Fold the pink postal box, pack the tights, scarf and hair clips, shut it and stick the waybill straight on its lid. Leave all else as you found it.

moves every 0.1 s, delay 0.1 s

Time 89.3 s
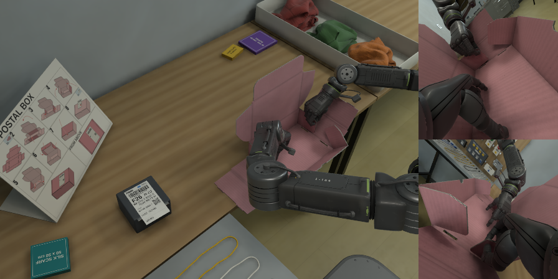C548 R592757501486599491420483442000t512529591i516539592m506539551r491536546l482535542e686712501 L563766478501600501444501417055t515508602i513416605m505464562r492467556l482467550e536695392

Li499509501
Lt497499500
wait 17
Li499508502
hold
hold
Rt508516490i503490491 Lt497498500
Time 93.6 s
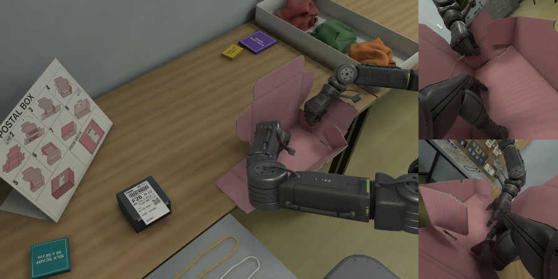C548 R592757501486599491420483442000t514529591i516540592m506539552r491536546l482535542e686712502 L563766478501600501444501417055t514508602i513416605m505464562r492467556l482467550e536695392

hold
Li499508502
hold
hold
Li500508501
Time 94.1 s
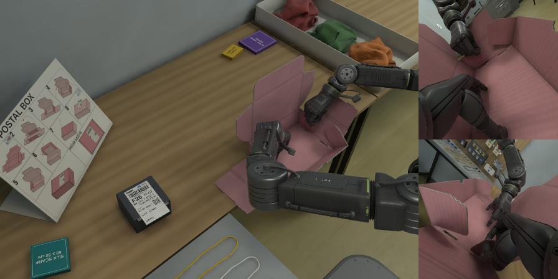C548 R592757501486599491420483442000t514529591i516540592m506539552r491536546l482535542e686712502 L563766478501600501444501417055t514508602i513416606m505464562r492467556l482467550e536695392

hold
Li500507501
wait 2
Li500508502
hold
Li499509502
hold
Li499508501
Rt505516491i503489491
L500500498499501501500i499507501
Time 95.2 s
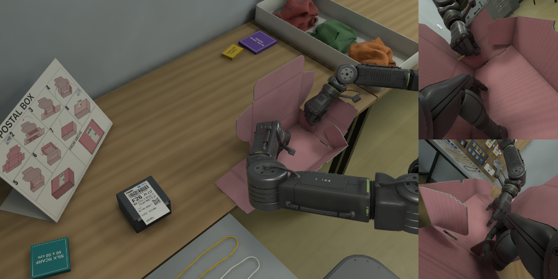C548 R592757501486599491420483442000t514529591i516540592m506539552r491536546l482535542e686712501 L563766478501600501444501417055t514508602i513416605m505464562r492467556l482467550e536695392

L503481496499503501500
L505461493499505501500i500508502
L506444488499506501500t500502501i501500500
L503439481499508500500t502504501i501491498e488468481
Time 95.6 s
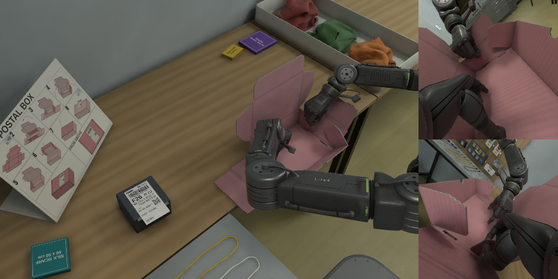C548 R592757501486599491420483442000t514529591i516540592m506539552r491536546l482535542e686712502 L564759477500600501441501419050t511506602i512423607m505464562r492467556l482467550e534691390

L497440473499509500500i500489497
L490449465501509498500
L484463459504508494500i500496499
L479480457508506489500
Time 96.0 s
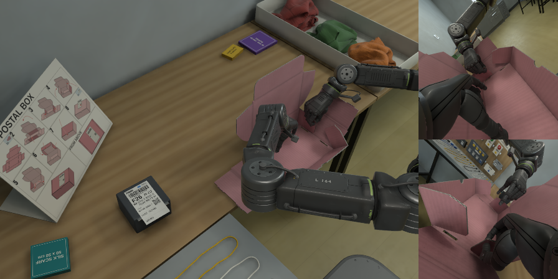C548 R592757501486599491420483442000t514529591i516540592m506539552r491536546l482535542e686712502 L563741468501600501434501425060t513510603i512412604m505464562r492467556l482467550e530683379

L477498458511504485500
L477510461512503483500
L478518464513502481500
L478521465513501481500
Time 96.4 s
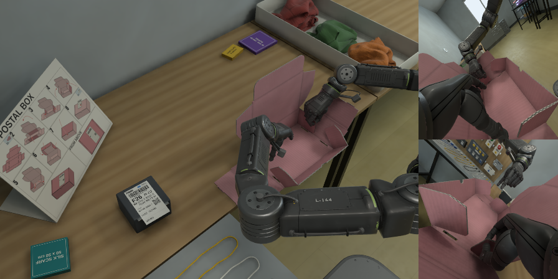C548 R592757501486599491420483442000t514529591i516540592m506539552r491536546l482535542e686712502 L556740456517598513432521429060t513510603i513411604m505464562r492467556l482467550e530690361

L478522465514500481500e509522466
L480520469513500484500
L487513479509500489500
hold
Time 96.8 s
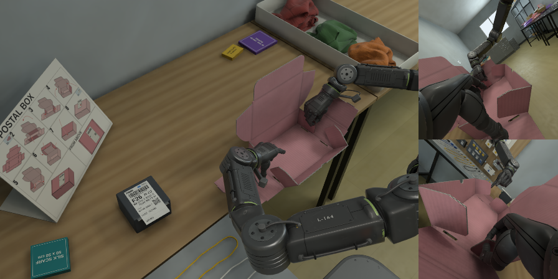C548 R592757501486599491420483442000t514529591i516540592m506539552r491536546l482535542e686712502 L550746445536590526438544435060t513510603i513411604m505464562r492467556l482467550e532696352

hold
hold
hold
hold
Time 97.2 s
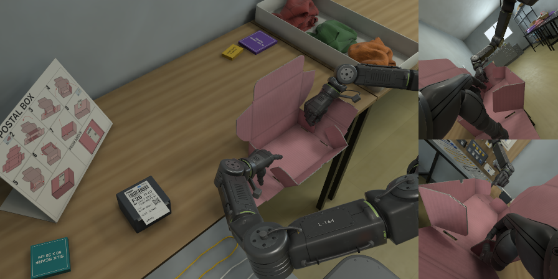C548 R592757501486599491420483442000t514529591i516540592m506539552r491536546l482535542e686712502 L549747444538588528439547436060t513510603i513411604m505464562r492467556l482467550e533696351

hold
L501500500
L502500500
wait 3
Lt502499501i500499500
Lt521486502i502493497m500500509r500500502
Lt544461494i505480489m499483534r499497520l501501507
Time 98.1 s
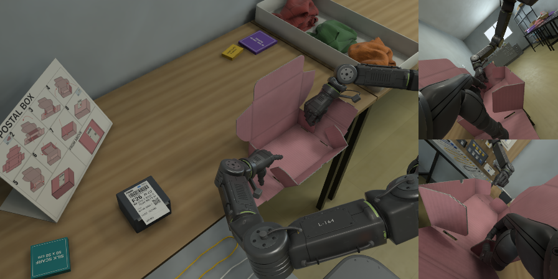C548 R592757501486599491420483442000t514529591i516540592m506539552r491536546l482535542e686712502 L549747444538588528439547436058t519508604i513410603m505464564r492467556l482467550e533696351

Lt547437478i508473482m498441541r496469543l495486531
Rt504515491 Lt523425463i507477482m499414515r494424532l485452534
Lt491437464m500429492r495420507l483435515
Li502494494l489448494
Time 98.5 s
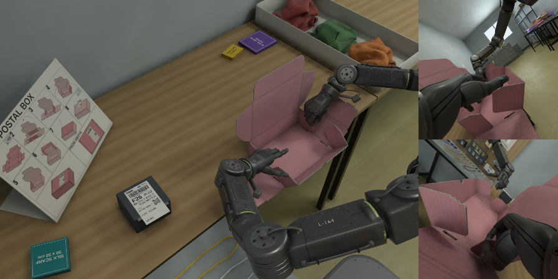C548 R592757501486599491420483442000t514529591i516540592m506539552r491536546l482535542e686712502 L549747444538588528439547436031t563428571i521385587m503385597r486401599l469426588e533696351

Li501496496m501490492l495473485
Lm500494494r500492492l501492493
L502503501t497498500i501498497r499494494l501495495
L505511503i501498497l501497497
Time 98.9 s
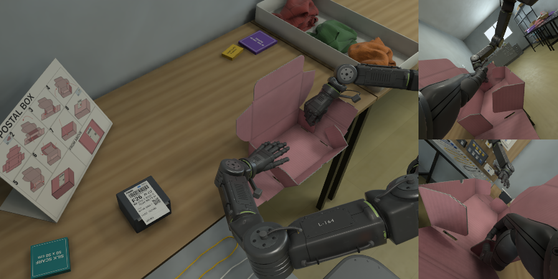C548 R592757501486599491420483442000t514529591i516540592m506539552r491536546l482535542e686712502 L549747444538588528439547436024t548413563i522381583m504372587r485380583l467399574e533696351

L507520505l500498498
L509525507t501500500i500497496
L507526507t500500499
L504523508
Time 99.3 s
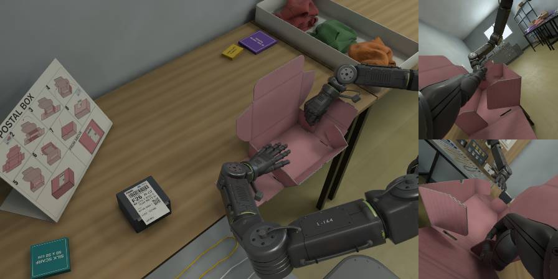C548 R592757501486599491420483442000t514529591i516540592m506539552r491536546l482535542e686712502 L551754446539588528439547436024t548413563i522381583m503371586r485378581l467397572e533700354

L498519508t499500500
L494514510
L493511512t498499500
L494509514
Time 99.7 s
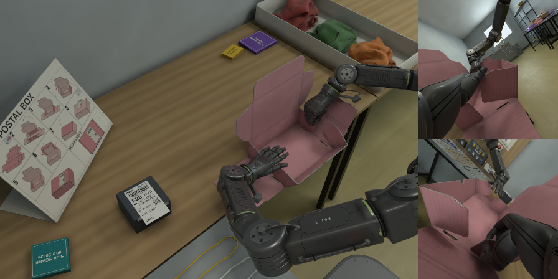C548 R592757501486599491420483442000t514529591i516540592m506539552r491536546l482535542e686712502 L550760449539588528440547436024t546412562i522381583m503371586r485378581l467397572e534704358

L497510517t501500500
L500511519
L503512519t503502502
L506511518
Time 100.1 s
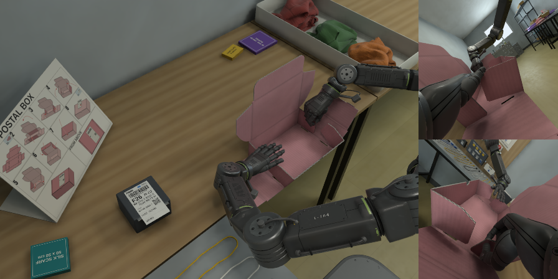C548 R592757501486599491420483442000t514529591i516540592m506539552r491536546l482535542e686712502 L549763455539588528440548436023t545411561i522381583m503371586r485378581l467397572e535707365

L507509517500500501500t502502502
L508507514
L508506511t503502502
L506505507t504503502i500498498
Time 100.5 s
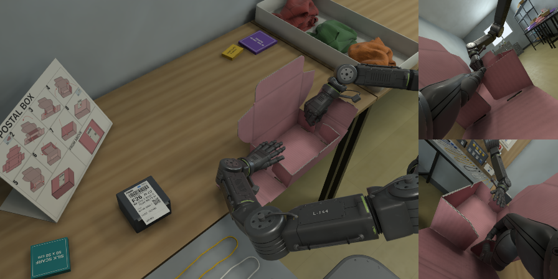C548 R592757501486599491420483442000t514529591i516540592m506539552r491536546l482535542e686712502 L551765460539588528439547436023t545412562i522381583m503371586r485378581l467397571e536709369

Li501498497l499500500
Lt503502501
Lt503501500i500498497
Li500498498l499501502
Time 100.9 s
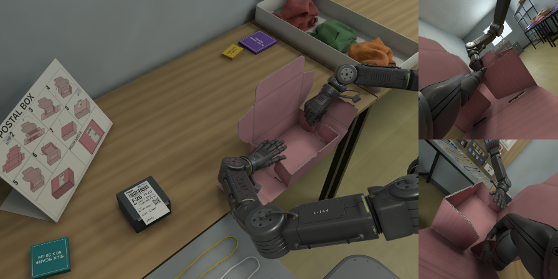C548 R592758501486599491420483442000t514529591i516540592m506539552r491536546l482535542e686712502 L552765461538588529439547436024t547413563i523380583m503371586r485378581l467396570e536709370

Lt503502500
Lt502501500
Li500499498l499501501
Rt503514492 Lt502501501l499502502
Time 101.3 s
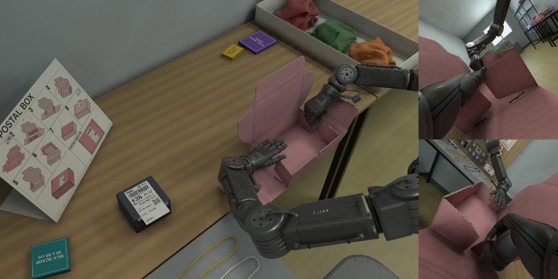C548 R592758501486599491420483442000t514529591i516540592m506539552r491536546l482535542e686712502 L552765461538588529439547436025t547413562i523378580m503371586r485378581l466395570e536709370

Rt501507497i501495496m500500501 Li500501500l500502503
R501504500498500500500t500499500i500501500 Li500501501
R501503499
R501503499498499500500t500498500i499502501e499498501 Ll499501501
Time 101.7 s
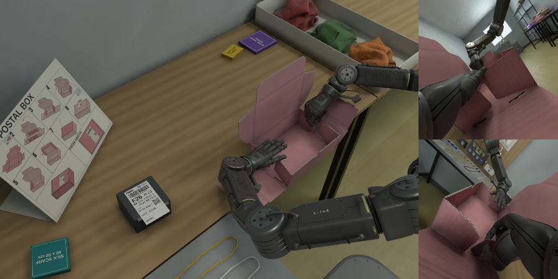C548 R592758500486598490421483442000t513527591i516541593m506539552r491536546l482535542e686713501 L552765461538588529439547437025t547413563i522379581m503371586r485378581l467397572e536709370

R503488498499499499500t501498500i500502501 L502505498l499501500
R506467498t501496500i499504501 L503505496499499499500
R513450499t500492499i498513499m500499504r500500503l500499501 L504505495
R523443502t499488500i498517499m500498506r500499503l500499503 L505506493499498499500l500502502
